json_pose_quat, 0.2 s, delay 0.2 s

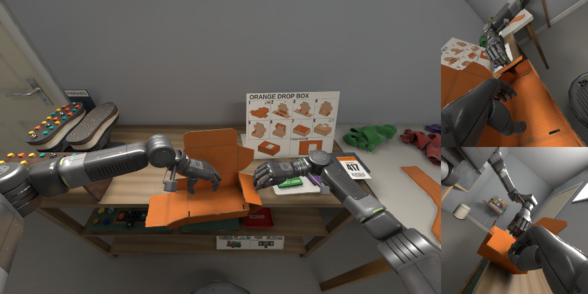R 437 -136 878, -8 64 -77, -10 76 64, 0, tips 14 42 123, 21 51 126, 4 49 125, -12 51 121, -27 53 109. L 418 60 891, -2 2 -100, -24 97 3, 60, tips 15 -9 125, 21 -84 125, 4 -85 125, -12 -85 122, -28 -87 109. Base. Head 0 42. Camera 90 0 1407, 72 0 -69, 0 -100 0
{"right": {"position": [0.437, -0.136, 0.878], "rotation": [0.022, 0.063, -0.937, -0.342], "gripper": 0.000, "thumb": [0.014, 0.042, 0.123], "index": [0.021, 0.051, 0.126], "middle": [0.004, 0.049, 0.125], "ring": [-0.012, 0.051, 0.121], "little": [-0.027, 0.053, 0.109]}, "left": {"position": [0.418, 0.060, 0.891], "rotation": [0.006, 0.120, -0.993, -0.012], "gripper": 0.060, "thumb": [0.015, -0.009, 0.125], "index": [0.021, -0.084, 0.125], "middle": [0.004, -0.085, 0.125], "ring": [-0.012, -0.085, 0.122], "little": [-0.028, -0.087, 0.109]}, "base": [0.000, 0.000, 0.000], "head": [0.002, 0.731]}

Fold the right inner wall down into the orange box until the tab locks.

{"right": {"thumb": [0.015, 0.044, 0.123], "index": [0.022, 0.048, 0.125], "middle": [0.004, 0.048, 0.125], "ring": [-0.012, 0.052, 0.121], "little": [-0.028, 0.053, 0.109]}, "left": {"position": [0.418, 0.060, 0.824], "rotation": [0.004, 0.069, -0.998, -0.012], "thumb": [0.015, -0.010, 0.125]}}
